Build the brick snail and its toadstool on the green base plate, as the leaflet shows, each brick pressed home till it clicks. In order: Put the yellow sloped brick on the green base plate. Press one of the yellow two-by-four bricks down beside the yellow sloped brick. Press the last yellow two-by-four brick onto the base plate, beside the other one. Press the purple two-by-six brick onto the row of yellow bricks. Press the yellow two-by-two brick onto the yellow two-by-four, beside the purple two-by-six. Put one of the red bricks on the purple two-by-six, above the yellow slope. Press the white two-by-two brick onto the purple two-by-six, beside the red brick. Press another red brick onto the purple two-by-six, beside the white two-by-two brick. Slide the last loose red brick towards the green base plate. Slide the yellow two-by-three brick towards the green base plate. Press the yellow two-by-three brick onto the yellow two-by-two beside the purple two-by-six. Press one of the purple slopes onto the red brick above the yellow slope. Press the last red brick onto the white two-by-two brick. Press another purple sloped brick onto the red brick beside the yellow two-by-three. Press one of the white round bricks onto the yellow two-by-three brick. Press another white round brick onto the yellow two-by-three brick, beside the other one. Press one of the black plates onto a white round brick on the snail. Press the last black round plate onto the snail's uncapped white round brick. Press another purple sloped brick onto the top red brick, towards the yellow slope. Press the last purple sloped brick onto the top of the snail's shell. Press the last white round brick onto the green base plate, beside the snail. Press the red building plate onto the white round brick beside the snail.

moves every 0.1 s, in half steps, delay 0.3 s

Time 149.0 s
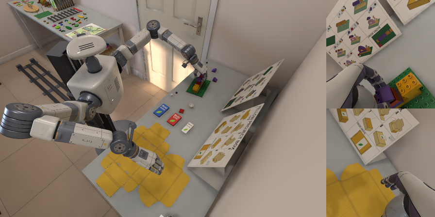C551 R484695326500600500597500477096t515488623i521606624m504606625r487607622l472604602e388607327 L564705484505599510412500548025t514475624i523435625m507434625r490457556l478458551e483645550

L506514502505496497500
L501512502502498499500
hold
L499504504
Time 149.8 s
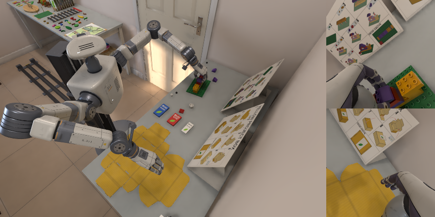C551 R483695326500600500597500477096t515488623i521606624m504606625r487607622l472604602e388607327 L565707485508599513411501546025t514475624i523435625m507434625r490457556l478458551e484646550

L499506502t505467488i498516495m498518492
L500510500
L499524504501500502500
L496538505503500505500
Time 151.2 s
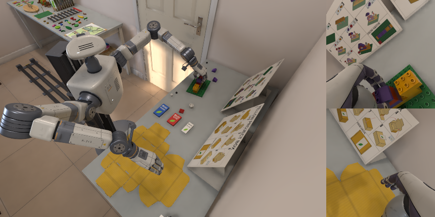C551 R483695326500600500597500477096t515488623i521606624m504606625r487607622l472604602e388607327 L565708485507599513411500546028t513476624i523433626m505433625r490457556l478458551e484647550

L500464500t501502500i501496500r500501505l501501504e494482500
L500458500r500503505l501502504e494482500
L500470500t501499500r500503504l501501504
L500488500r500502503l500501504
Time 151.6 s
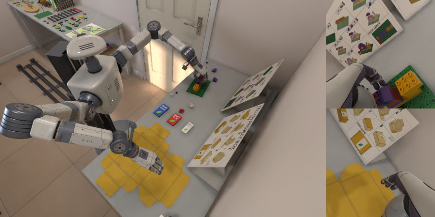C551 R484695326500600500597500477096t515488623i521606624m504606625r487607622l472604602e388606327 L565706485507599513411500546041t514482624i523426625m505426625r490457559l478460554e484645550

Lr500500502
Lr500500502
hold
Lt500500501i499498501
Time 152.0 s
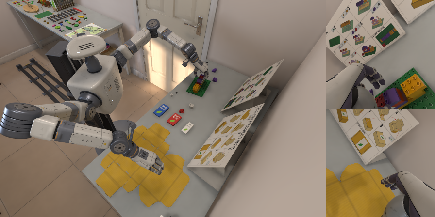C551 R484695326500600500597500477096t515488623i521606624m504606625r487607622l472604602e388606327 L565701485507599513411500546041t515481624i524426625m506426625r490461564l478461558e483643550

Lt500507502i498491502m500509496
Lt500518502i495480501m499522480
Lt501526499i495474498m500529461r500499501
Lt501523497i494479496m501520457
Lm501507473
Lm500501489
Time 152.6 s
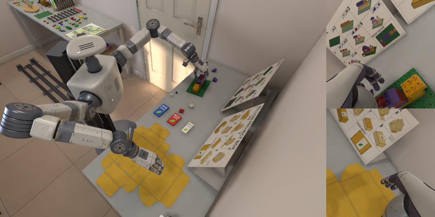C551 R484695326500600500597500477096t515488623i521606624m504606625r487607622l472604602e388606327 L565701485507599513411500546052t515494626i520410627m505443612r490460565l478461559e483643550

Lm500500496
hold
hold
hold
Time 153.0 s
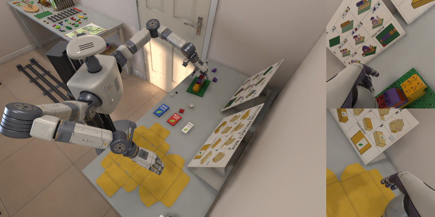C551 R484695326500600500597500477096t515488623i521606624m504606625r487607622l472604602e388606327 L565701485507599513411500546072t515512623i516394624m506456575r490460566l478461559e483643550

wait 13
L503496513498502499500t499488501i499515502
L507492529498504501500t499484501i499518498
L510496546496506501500t500486498i500516495
L512504560495508503500t500490493i501513483
L514514568495508503500t501489486i501511486
L516518575495508505500t501490485i501510490
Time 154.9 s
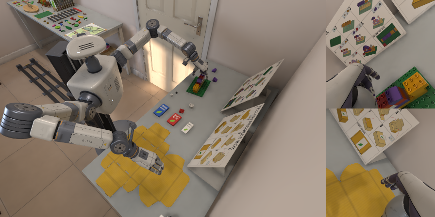C551 R484695326500600500597500477096t515488623i521606624m504606625r487607622l472604602e388606327 L566700489507599512412500547050t515499624i515411624m506456574r490460566l478461559e481645553

L516524577495510505500t501489489i501509497e481526524
L516528577495510505500t500493496i500501499e484522519
L516532575495510503500t500492497i501505498m500500498r500500498l501499499e490522514
L516534575495510503500t500496499i500503500m500500501r500500499l501500501
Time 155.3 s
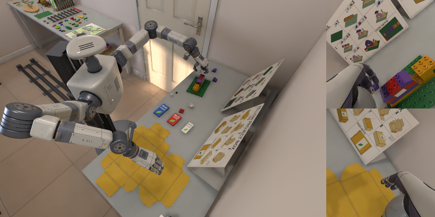C551 R484695326500600500597500477096t515488623i521606624m504606625r487607622l472604602e388606327 L569703505504600507415500553027t516484608i516427608m506456574r490460566l478461559e477651558

L516534571495510503500m500500501
L515534564495510503500m500500501r500500501l500500501
L512536555497508503500t500499500i500502500
L510536546497506503500t501493498i501508497m500500497r500500498l500499498
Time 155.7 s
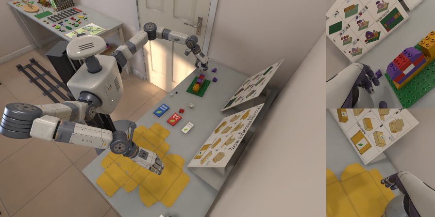C551 R484695326500600500597500477096t515488623i521606624m504606625r487607622l472604602e388607327 L572709518503600504419500558019t516477606i517430607m506457574r490460565l479461559e476656560

L508534538498506501500t501499500i500499500m500500499r500501500l501500500
L507534529m500500501r500500501l500500501
L503530518499502502500r500500501l500500501
L502526509m500500501
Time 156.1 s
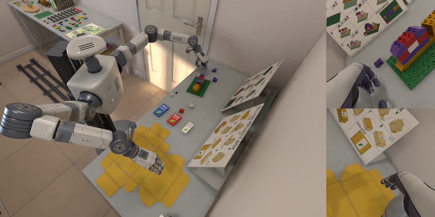C551 R484695326500600500597500477096t515488623i521606624m504606625r487607622l472604602e388607327 L574716529501600501422500563013t517473605i518435606m506457573r490460565l479461559e477660560

L501516502
hold
hold
hold
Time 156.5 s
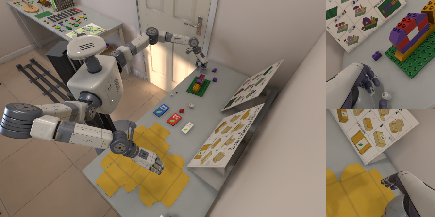C551 R484695326500600500597500477096t515488623i521606624m504606625r487607622l472604602e388607327 L575722532500600500423500564017t517475606i517430608m506457574r490460566l479461560e478663559

L500512500t500495500i500505500
L500522500
L500524500i500505500
L500514500i500504500
Lt500499500
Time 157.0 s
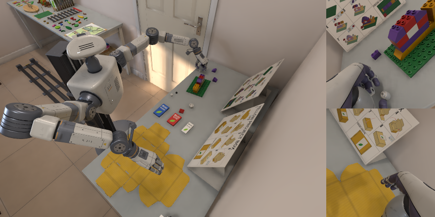C551 R483695326500600500597500477096t515488623i521606624m504606625r487607622l472604602e388607327 L575724532500600500423500564014t517473606i517433608m506457574r490460566l479461560e478663559

L498502499t500499500i500502500
Lt500501499i500502499
Lt501497499i501506498m500500498r500500498l500500498
Lt500499500i500502500m500499500r500499500l501500500
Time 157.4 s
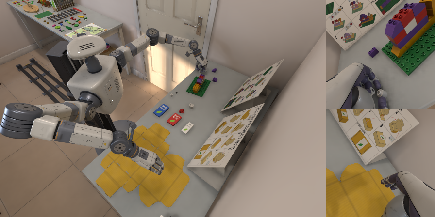C551 R484695326500600500597500477096t515488623i521606624m504606625r487607622l472604602e388607327 L575726532500600500423500564008t517470606i518437608m506457574r490460566l479461560e479664559

Lt500497501i500503501m500500501r500500501
Lt500501500i500500501m500500501r500500501l500500501
Lt500498499i500503498m500500499r500500499l500500499
Lt501496498i501505497m500500497r500500497l500500497
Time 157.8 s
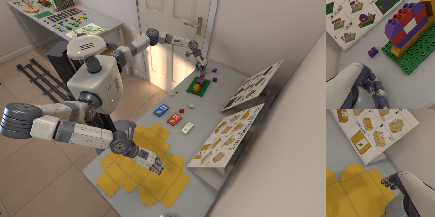C551 R484695326500600500597500477096t515488623i521606624m504606625r487607622l472604602e388607327 L575726532500600500423500564006t518469606i518440607m506456573r490459565l479461559e478664559

L500486500m500500497e502488499
L500460500t500495498i501505498m500500497r500500497l501500497
L498432485501502498500m500500497r500500497
L491416464i501506498m500500497l501499498
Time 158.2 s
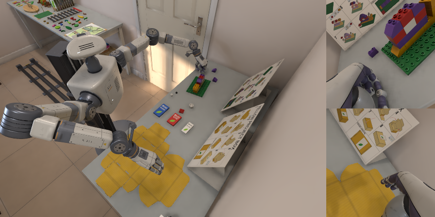C551 R484695326500600500597500477096t515488623i521606624m504606625r487607622l472604602e388607327 L575726532500600500423500564004t518467606i518441607m506457572r490460564l479461557e478663559

L484416437498502499500m500500497r500500497l500500498
L480430416498502499500e492466500
L476450400501504498500t500496498i501506497m500500497r500499497l500500498
L474464391501504498500
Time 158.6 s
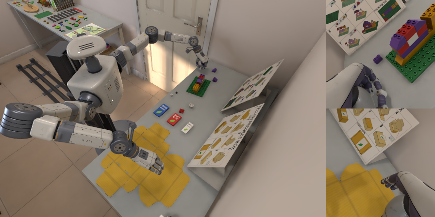C551 R484695326500600500597500477096t515488623i521606624m504606625r487607622l472604602e388607327 L574713527501600500424500564003t518467606i518441608m506456568r490460561l479460555e477658560

L471478388498504499500m500500497r500499498l500499498
L472486386496504499500e516478481
L473494389499504498500m500499498r499499499l500499499
L472500391499504498500
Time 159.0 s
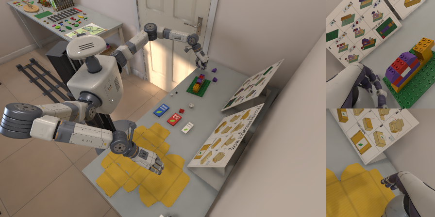C551 R484695326500600500597500477096t515488623i521606624m504606625r487607622l472604602e388607327 L569703507502600500425501566003t518467606i518441608m506456565r490459558l479460553e478653558

L475506402
L478512415498502499500m500499500r500499499l500499499e523484471
L484516437499502498500
L489520457
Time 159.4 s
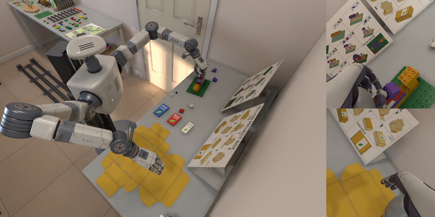C551 R483695326500600500597500477096t515488623i521606624m504606625r487607622l472604602e388606327 L563702485503600499427503568004t518467606i518441608m506456563r490458557l478459551e482649553

L494520478
L498516491
L501510498
hold
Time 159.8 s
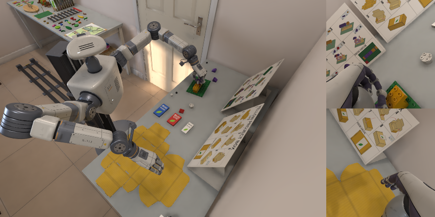C551 R483695326500600500597500477096t515488623i521606624m504606625r487607622l472604602e388607327 L560705473504600498427504569004t518467606i518441608m506455563r490458556l478458551e485648549

hold
hold
L500506500500502500500
L502514501502502501500
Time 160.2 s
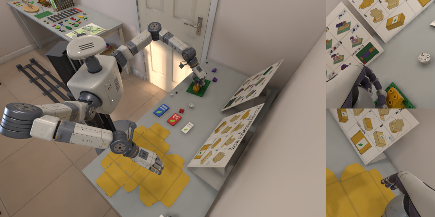C551 R484695326500600500597500477096t515488623i521606624m504606625r487607622l472604602e388607327 L560707472504600498428504569004t518467606i518441608m506455563r490458556l478458551e485648549

L502514501
L500510500
L499506502
hold
hold
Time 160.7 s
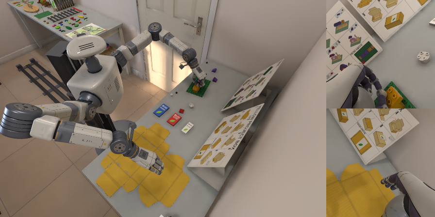C551 R484695326500600500597500477096t515488623i521606624m504606625r487607622l472604602e388607327 L561709472504600499428504569004t518467606i518441608m506455563r490458556l478458551e486649549

L498504501
hold
L499504502
L499504502
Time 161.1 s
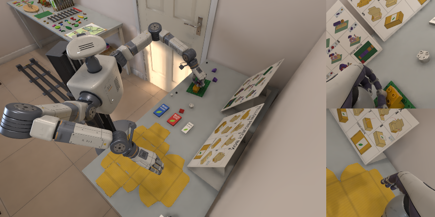C551 R483695326500600500597500477096t515488623i521606624m504606625r487607622l472604602e388607327 L560709472504600499428504569004t518467606i518441608m506455563r490458556l478458551e486649549

L500506500499500502500
hold
L500506500t500497499r500499500
hold
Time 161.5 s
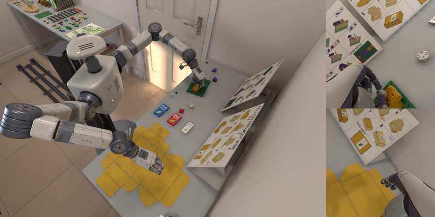C551 R483695326500600500597500477096t515488623i521606624m504606625r487607622l472604602e388607327 L560710472504600499428504569004t518467606i518441608m506455563r490458556l478458551e486650549

hold
L499510502502500501500
L499514502
hold
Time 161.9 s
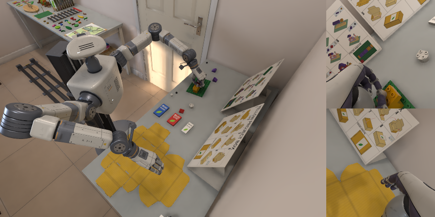C551 R483695326500600500597500477096t515488623i521606624m504606625r487607622l472604602e388607327 L560710472503600499428503569004t518467606i518441608m506455563r490457556l478458551e486650549

L499512502
hold
hold
hold
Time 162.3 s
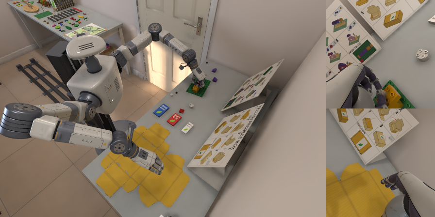C551 R483695326500600500597500477096t515488623i521606624m504606625r487607622l472604602e388607327 L560711472503600499428503569004t518467606i518441607m506455563r490457556l478458551e486650549

L500504500t500499500i501503499
L502500501500500500500t500501500i500501500
L502498499t500502500i500498500
L498496499t500505501i499496500
L487484496500506500500t499508500i498490500m500501503r500501502l500501501
L471472494500514500500t499507500i499492500m500501506r500500504l501503503e486490513
L445476489500526500500r500501504l500501504e480494521
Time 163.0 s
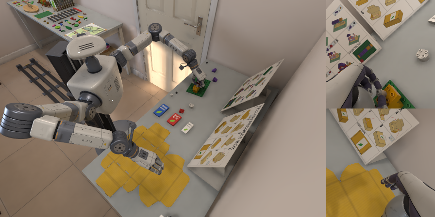C551 R483695326500600500597500477096t515488623i521606624m504606625r487607622l472604602e388607327 L560711472503600499428503569006t518468606i518439607m506455563r490457556l478458551e486650549

L425494487499534502500t500501500m500500506r500503504l500501503e475506528
L413508486501538502500m500500505r500503504l501501506
L411518485501540502500m500501505r500501504
L411524484501540502500r500499503
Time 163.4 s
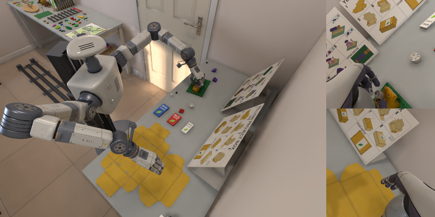C551 R483695326500600500597500477096t515488623i521606624m504606625r487607622l472604602e388606327 L550707470503600499440503580018t517476606i517431607m506456569r490458561l478460554e482649553

L411528484501540502500r500500502
L414532487501538502500r500500502e488514513
L417532485501538502500e491512510
L427534488501532502500e493512509
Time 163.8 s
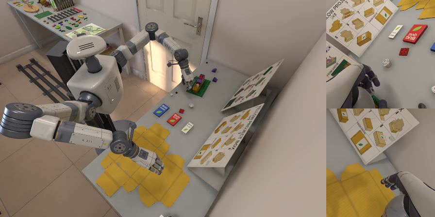C551 R484695326500600500597500477096t515488623i521606624m504606625r487607622l472604602e388606327 L535710468502600499461502592017t517476606i517431607m506457574r490459565l479461559e479654558

L439534489501526502500e499510502
L460534493499518502500
L476532495499512502500
L490520497
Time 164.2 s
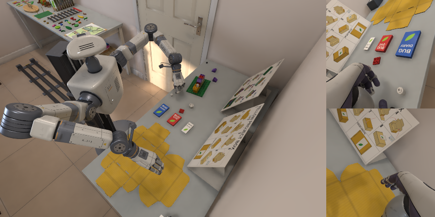C551 R484695326500600500597500477096t515488623i521606624m504606625r487607622l472604602e388607327 L519717465501600500484500599017t517476606i517431607m506457574r490460566l479461559e477656559

L498508499
hold
L500500500
hold
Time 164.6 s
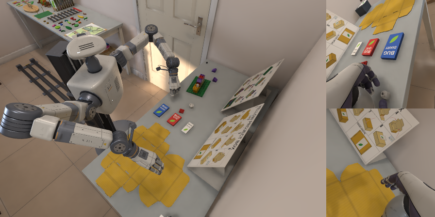C551 R484695326500600500597500477096t515488623i521606624m504606625r487607622l472604602e388606327 L514722464500600500491500600017t517476606i517431607m506457574r490460566l479461559e478657559

L500506500t500495500i500505500
L500518500
L502524501i500505500
L502520501i500504500
Lt500499500
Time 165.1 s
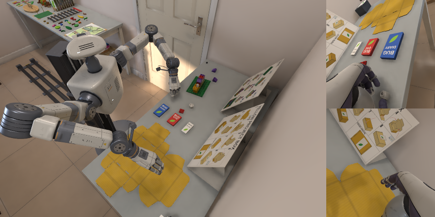C551 R483695326500600500597500477096t515488623i521606624m504606625r487607622l472604602e388606327 L514724464500600500491500600012t517473606i517434608m506457574r490460566l479461559e478658559

L498504499t500498500
Lt500501500i500502500
Lt501498499i501504499m500500498r500500498l500499499
Lt501500500i500501500m500499500r499500500l500499500
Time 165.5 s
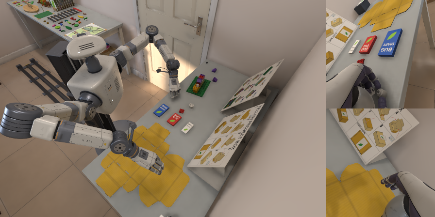C551 R484695326500600500597500477096t515488623i521606624m504606625r487607622l472604602e388606327 L514726464500600500491500600008t517470606i518438608m506457574r490460566l479461559e478659559

Lt500496500i500505500r500500501
Lt499496501m500500501r500500501l500500501
Lt500498500i500501500
Li500501498r500500499
